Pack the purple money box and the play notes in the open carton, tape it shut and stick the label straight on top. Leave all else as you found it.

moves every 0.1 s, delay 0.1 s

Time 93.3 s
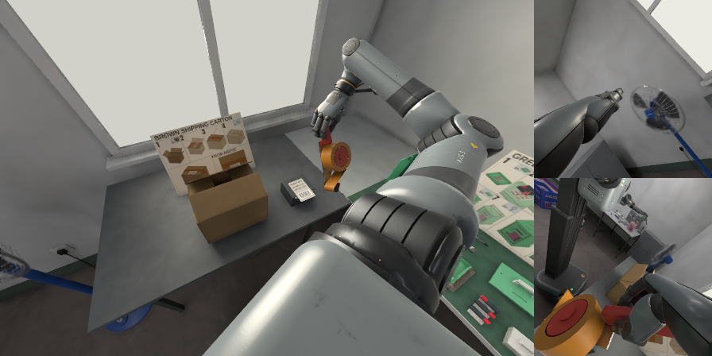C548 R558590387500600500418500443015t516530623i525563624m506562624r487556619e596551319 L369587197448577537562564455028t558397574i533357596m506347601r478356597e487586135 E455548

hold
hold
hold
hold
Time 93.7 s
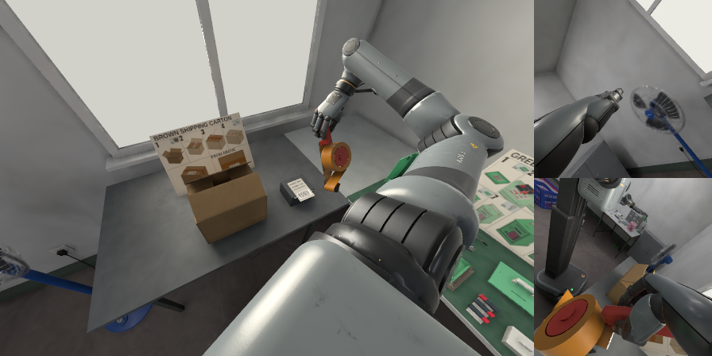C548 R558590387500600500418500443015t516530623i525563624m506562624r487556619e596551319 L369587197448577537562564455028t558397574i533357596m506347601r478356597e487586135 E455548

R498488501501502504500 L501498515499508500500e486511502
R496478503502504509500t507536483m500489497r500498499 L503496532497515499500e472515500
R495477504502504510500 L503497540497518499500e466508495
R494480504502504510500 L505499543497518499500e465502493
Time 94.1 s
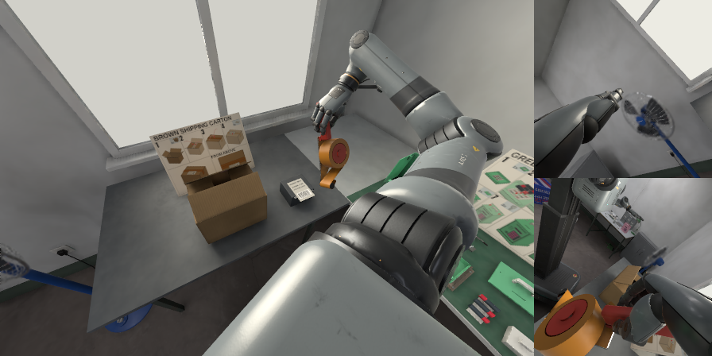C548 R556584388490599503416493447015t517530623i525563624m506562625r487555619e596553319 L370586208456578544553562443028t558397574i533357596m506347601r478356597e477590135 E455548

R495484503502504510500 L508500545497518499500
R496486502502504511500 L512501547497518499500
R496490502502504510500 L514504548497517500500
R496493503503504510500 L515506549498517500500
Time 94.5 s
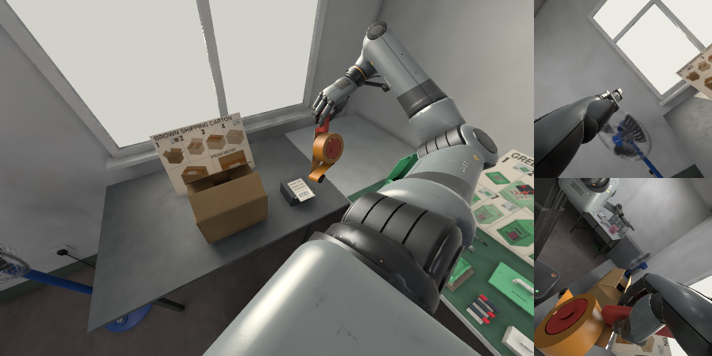C548 R553578390474596508415481452015t518530623i525563624m506562625r487555619e597557318 L376588229469581549536558427028t558397574i533357596m506347601r478356597e460590133 E455548

R496496502502503509500 L516507549498516499500
R496497502502503509500 L517507548498515499500
R496499502502503508500 L518508547498514499500
R497502501502503508500 L519509547498514499500
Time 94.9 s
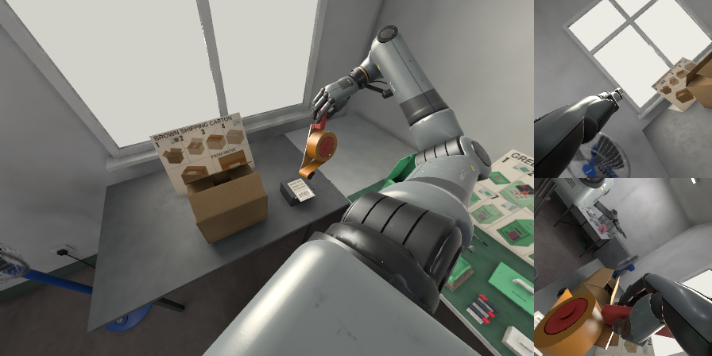C548 R551578391462591513416471455015t518530623i525563624m506562625r487555619e598562316 L385591250482584552519555419028t558397574i533357596m506347601r478356597e442589136 E455548

R497503500502503508500 L520510547498513500500
R497504500501503508500 L521511547499513500500e461505524
R497506501501503508500e502511493 L521511547499513499500e463507529
R496507501501503507500e502511493 L521511547499512499500e465507533
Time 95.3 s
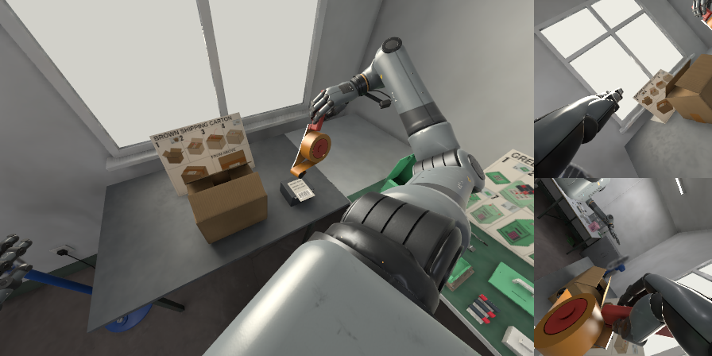C548 R549580392452586518418462458015t518530623i525563624m506562625r487555619e598568313 L394596271493585551503552414028t558397574i533357596m506347601r478356597e424590146 E455548

R497508500501503507500e501512493 L522512546498511500500e469509536
R497509500501502507500e500514493 L523513545499511500500e474512540
R497510500502502507500t505535483m500488495e499513494 L524513546499511499500
R497510500502502507500 L525513546499511499500
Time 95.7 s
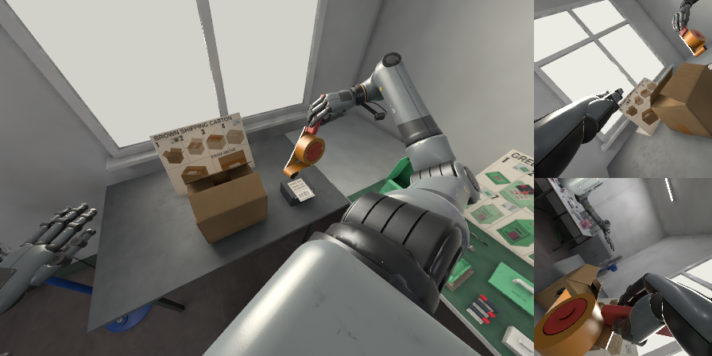C548 R548584393444580522420455460015t517531623i525563624m506562625r487556619e598573310 L404603290502587549488549413028t558397574i533357596m506347601r478356597e411594163 E455548

R497511500501502506500 L525513545499511499500
R497512500501503506500 L525514545499510499500
R497513500501502506500 L525514545499510499500
R497513499501502506500 L526514545499510499500
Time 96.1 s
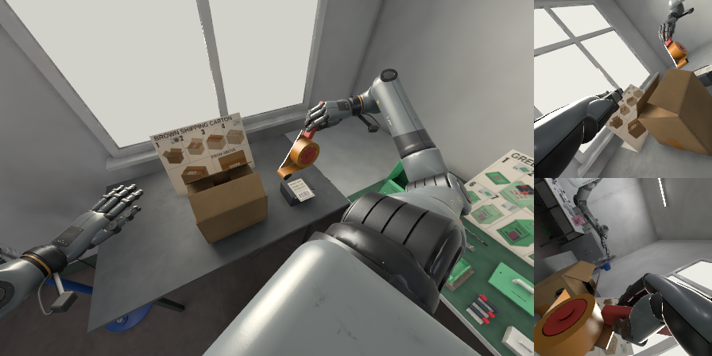C548 R546590393438574526423449462015t517531623i525563624m506562625r487556620e597580307 L415609310510589545475546415028t558397574i533357596m506347601r478356597e406599184 E455548

R497513500501502506500 L526514545500510499500
R498514500501502506500 L527515544500509500500
R498515499501502506500 L527515544499509500500
R497515499501502506500e497511494 L527515544499509499500
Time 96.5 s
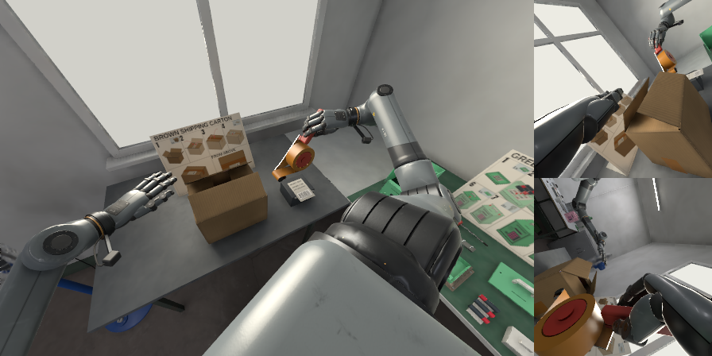C548 R545597393432568529427443463015t517531623i525563624m506562625r487556620e595586305 L426616329516590541463544418028t558397574i533357596m506347601r478356597e407601206 E455548

R496515499501502506500 L528515543499509499500
R497514499501502505500 L526514540500508499500
R498508500501501503500 L517508525500505500500
R500502499 L507502508
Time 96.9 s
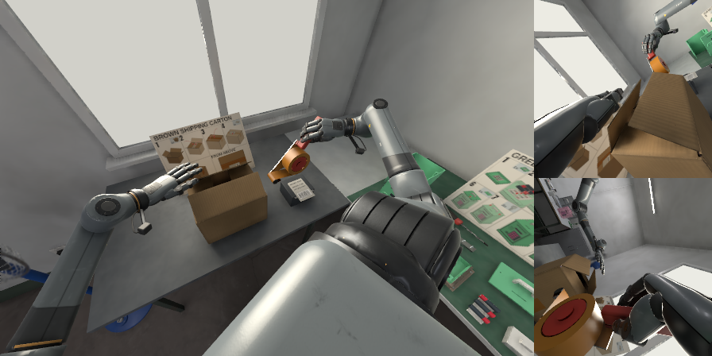C548 R543603393429562532430439464015t517531623i525563624m506562625r487556620e593590303 L436622344522590537455543422028t558397574i533357596m506347601r478356597e412600223 E455548

L502499500
hold
hold
hold
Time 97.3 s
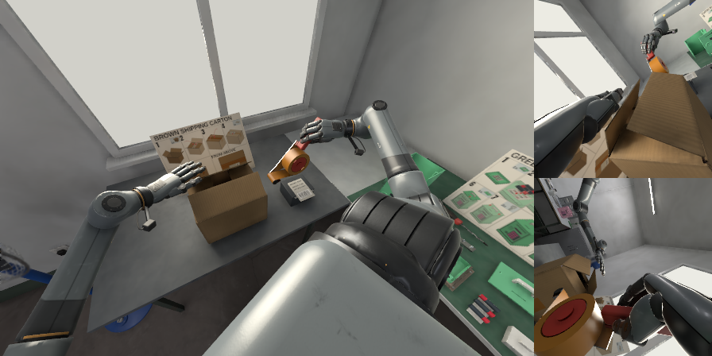C548 R543602393429562532430439464015t517531623i525563624m506562625r487556620e593590303 L436622345521590538455543422028t558397574i533357596m506347601r478356597e413600224 E455548

hold
L500499500
R500498499500500501500
hold
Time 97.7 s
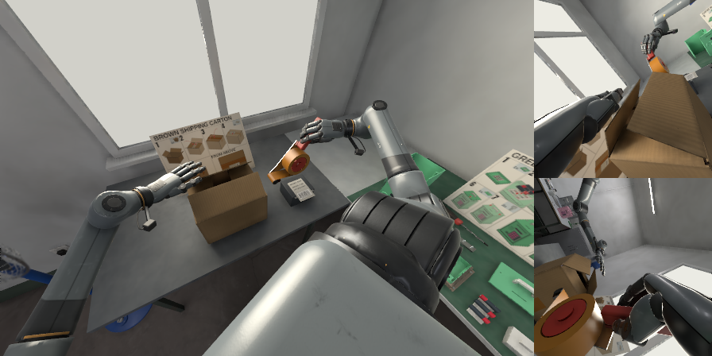C548 R543602393429562532430439464015t517531623i525563624m506562625r487556620e593590303 L436622345521590538455543422028t558397574i533357596m506347601r478356597e413600224 E455548

hold
hold
R495503497500501500500 L502515495
R490508495501501500500 L503531490
R488510495501501501500 L503537488
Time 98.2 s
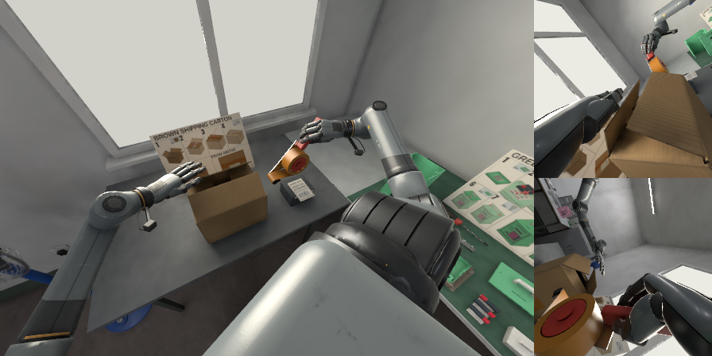C548 R541604393429562533430439464015t517531623i525563624m506562625r487556620e593591302 L437626343521590537455543422028t558397574i533357596m506347601r478356597e414603221 E455548

R488509496501501501500 L503535489
R488509495501501501500 L502533492t502501500
R488510496501501500500 L500533496499499500500t502501500m500501502
R488511498501501500500 L499533499t501500500m500501502
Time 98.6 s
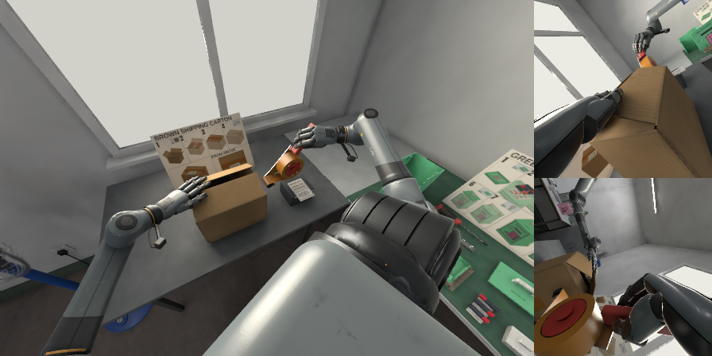C548 R536608392429561535429439464015t517531623i525563624m506562625r487556620e591595300 L438639340522589540454546424031t558397574i534355594m506344597r478356597e419608219 E455548

R487510499500501501500e499504495 L498533501t499499500i500503504m500504506
R486504499498501505500 L498523502t499499500i499504505m500504506
R486496499496500509500 Lm500505506
R486492499495500511500 Lt500500501i500502502m500505506r500503504
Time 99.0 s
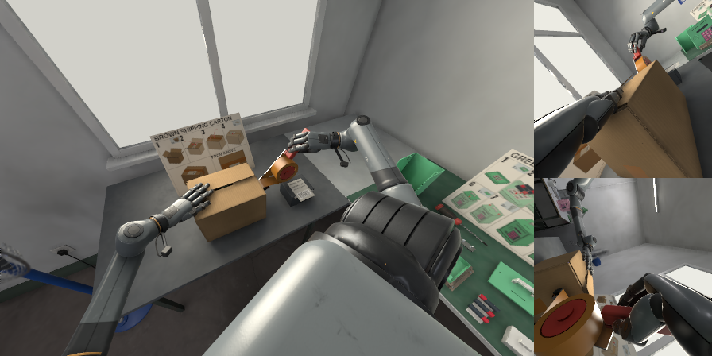C548 R531611390427558536432436465015t516531623i525562624m506563625r487557620e589598299 L439647340523588541454547424029t558396573i533358597m506343597r478354594e422610218 E455548

R486492500495500510500t507534485r500495498
R489490500497500507500 Lm500506507r500504505
R493485500t512537484i499486494r500492497 Lt498500501i500501501m500506507
R496483500 Lt497499501m500507508
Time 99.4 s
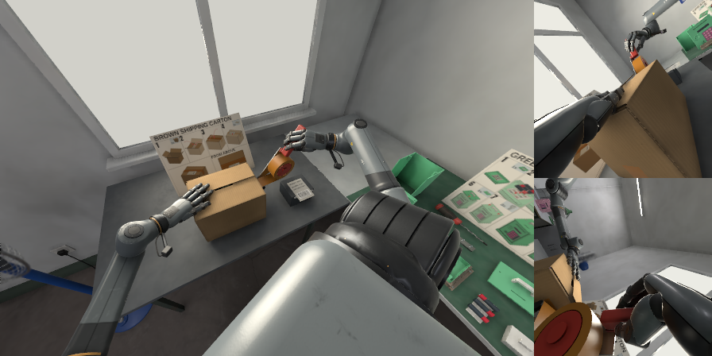C548 R526607390422552534438428468016t511528623i524557622m506562625r486560621e587599298 L439646339523588541455547424029t559397574i533358597m506344598r478354595e422610218 E455548

R497483501t514539484i499489496 Lt499500500m500508508
R497483501498499502500 Lm500508509
R496483500499499501500t515539483e505494502 Lt498499500m500508509
R495485498501499497500e509491500 Li500499500m500508509r500504504
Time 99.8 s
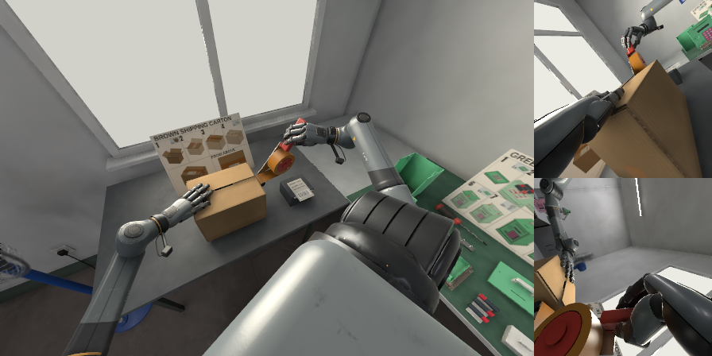C548 R526600390422553534438428468016t511528623i524558623m506562625r486560621e589597299 L439646340523588541455547424029t559397574i533358598m506345599r478355596e422610218 E455548

R495486497504500492500e511488499 Lm500509509
R495487496506500489500 Lt499500500i500499499m500509509
R494488495507500487500t513538483i499486493 Lm500509509r500504504
R492487494507500486500t510536484i499483492m500487494 Li500498497m500509509
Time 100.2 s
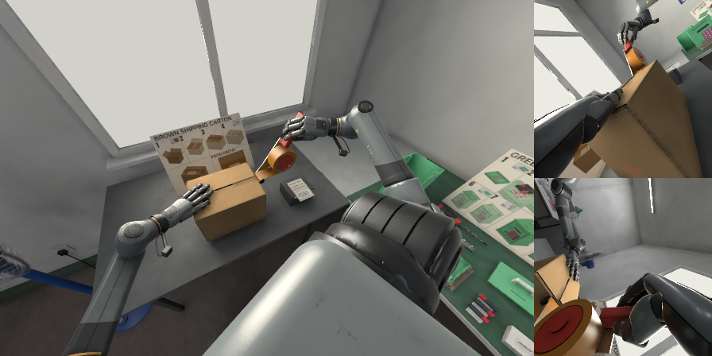C548 R525594388431562538428442463016t517530623i525562624m506563626r486557620e595590298 L439646340523588541454547424027t556396574i533358598m506346600r478356597e422610219 E455548

R488485493506500485500i498480492r500494497 Lt502501500i500499498m500509510
R482483491507500485500t506533485i498479491 Lm500509509r500504504
R477481490507500485500e512473506 L497510500r500502503
R476479489507500485500 Lm500507507
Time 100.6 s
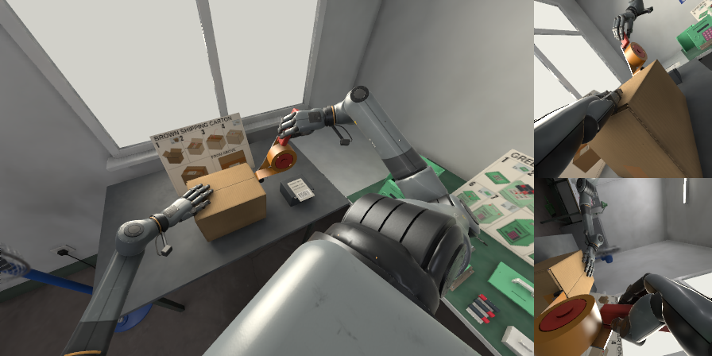C548 R520588385447572545416465458015t521531623i525564624m506562625r487554619e601580300 L439646340523589540454546424027t556396574i533357596m506349603r478357598e422610219 E455548

R475480488508500485500 Lr500502502
R472480488508500485500t503533485i498478491r500498499 L498510500r500502502
R472482488507500486500 Lm500506506
R482489493504500492500t501534485 Lm500505506r500501501
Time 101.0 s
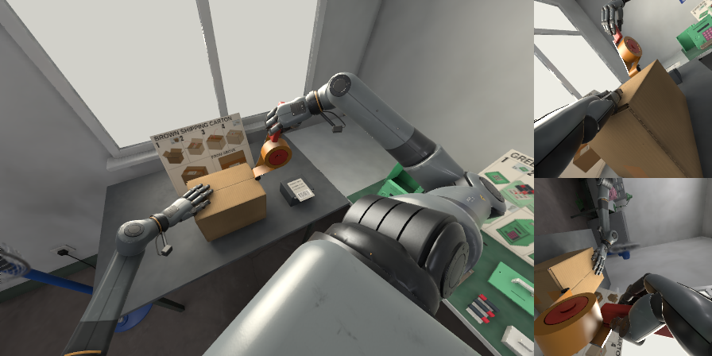C548 R510579380465577554411490456015t522531623i525564624m506561625r487552618e603568306 L439647340523589540455546424027t556396574i533357596m506349603r478357598e422610219 E455548

R494496498501500497500
L498510500m500505506
Lt502500500i500500501m500505505
Rt501534485r500500501 Lr500501501
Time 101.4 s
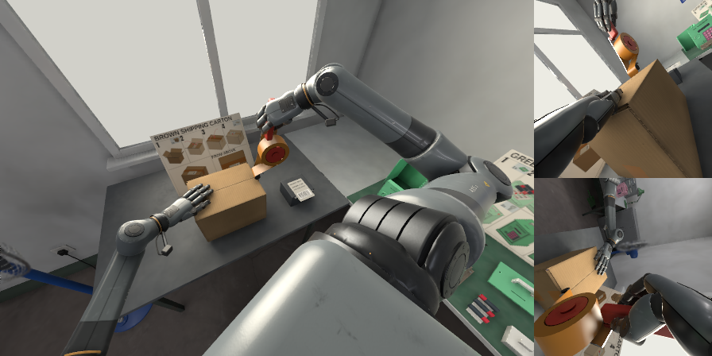C548 R507578378469577555411496456015t521531623i525564624m506561625r487552618e602566307 L439647340523589540455546424027t556396574i533357596m506348603r478357598e422610219 E455548

Lt502501500
R498500502 Lt502501500i500500499m500505505
R498500503t500534485 Li500499499
R498500503
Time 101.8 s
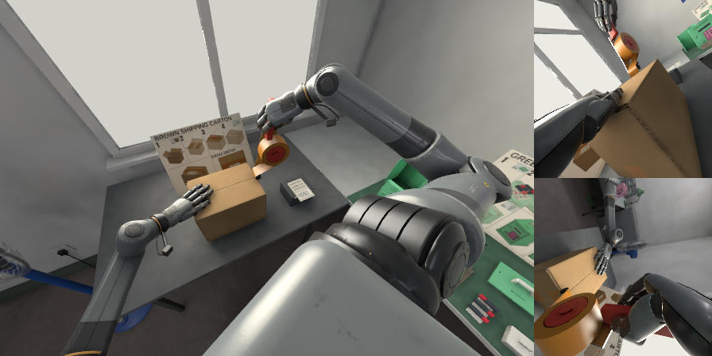C548 R507578379469577555411496455015t521531623i525564624m506561625r487553619e602566307 L439647340523589540455546423028t558397574i533357596m506348602r478356597e422610219 E455548

Rr500501500 Li500501501
R499500501501500499500 Lt501501501i500501501
Ri498480492r500499499 Lm500505505
R495499500500498499500r500497498
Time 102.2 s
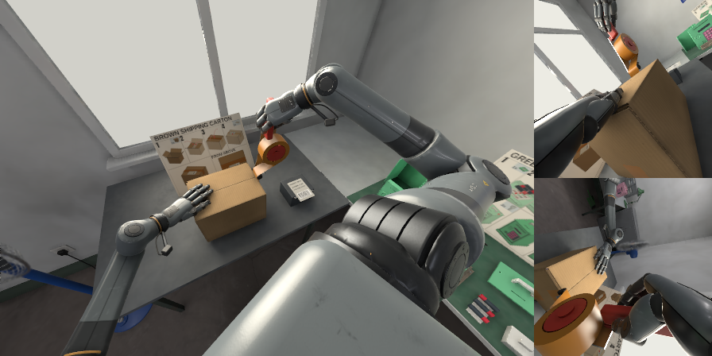C548 R507578379469577556411497455015t519530623i525563624m506562625r487555620e602566307 L439647340523589540455546423028t558397574i533357596m506348602r478356597e422610219 E455548

R487498499500495496500e496486512 Lt501500500i500501501m500504504
R482497499501493494500e493481517 Lr500501501
R481498499501493494500e492481517
R484502499500495496500
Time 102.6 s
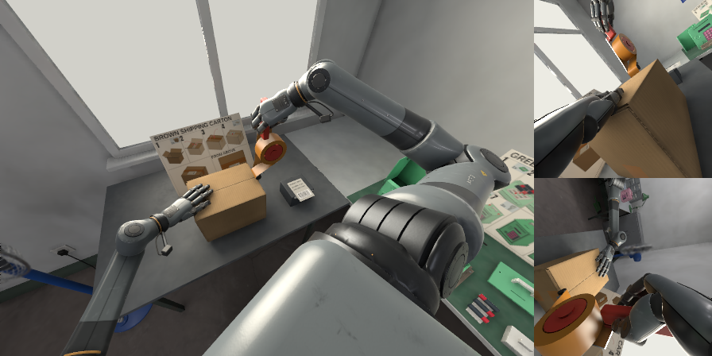C548 R501577378469578554414502449015t518530623i525563624m506562625r487554619e600559314 L439647340523589540455546423028t559397574i533357596m506348602r478356597e422610219 E455548

R490508499500497498500 Lm500504504r500501502
R496508500 L502505494
R499504500t501534484m500487494 L511496482
L523492472i500501501m500504505r500500501
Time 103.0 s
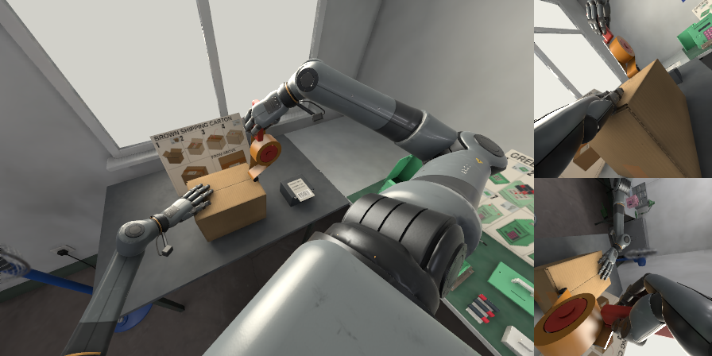C548 R498579378469579553416504445015t518530623i525562624m506561625r487553619e599558315 L440646337522589539456545423028t558397574i533357596m506348602r478356597e421610214 E455548

L532494466m500504504
L532503469m500500501r500499499
L524513477m500497497r500498497
R500503501t502536484i499482493m500488495r500499500 L515515486m500497497r500498497
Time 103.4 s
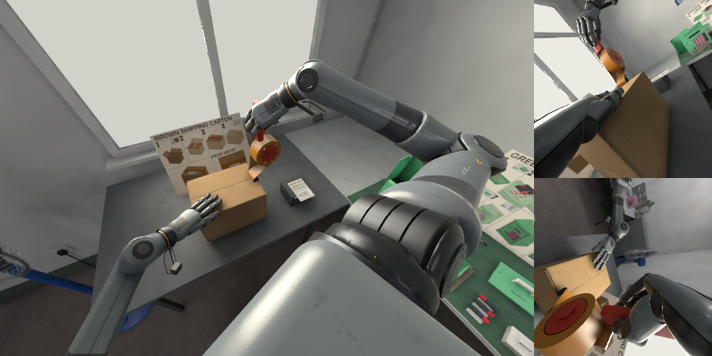C548 R498579377469579553416504445015t517530623i525562624m506561624r487553619e599558315 L452646324522590539456544422027t559397574i533358597m506349604r478357598e421613202 E455548

L506511493m500499499r500501500
Lr500501500
Lm500501501r500502502
Lm500501501r500501500
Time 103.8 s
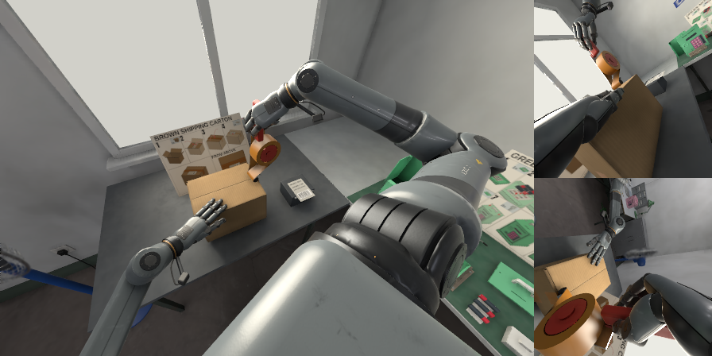C548 R498579377469579553416504445015t517529623i525562624m506561624r487554619e599558315 L455647322522589540457546422030t559397574i534355594m506345599r478354595e423613200 E455548

Li500503504r500502502
Re496514502 Lt499500500m500502503r500501500
Re493525503 Li499504505m500503503r500502502
R500502501e492527503 Lr500502500
